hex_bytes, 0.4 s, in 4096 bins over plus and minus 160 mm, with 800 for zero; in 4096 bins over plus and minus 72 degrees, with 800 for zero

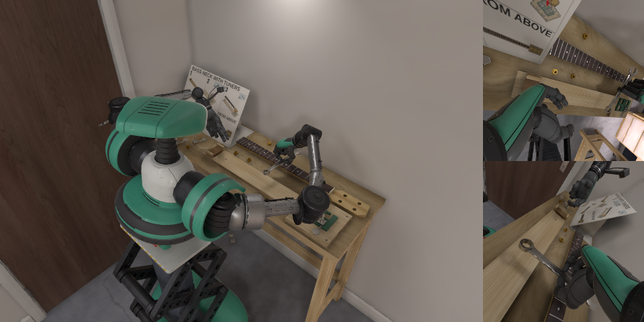R 179 931 1077, 2 100 2, -74 0 67, 5, tips 21 32 107, 18 59 109, 6 45 62, -10 43 56, -22 42 51. L -80 873 1185, 42 26 -87, -23 -90 -37, 39, tips 15 -19 124, 24 -74 125, 6 -74 125, -10 -40 66, -21 -39 60. Base. Camera 1890, 0 65 76, 100 0 0

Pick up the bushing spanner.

8AB8617ED827794644FFF7F18037FC80080080080080080080080080080080080080080080080080080096B800800800800800800800800800800800800800800800800800800
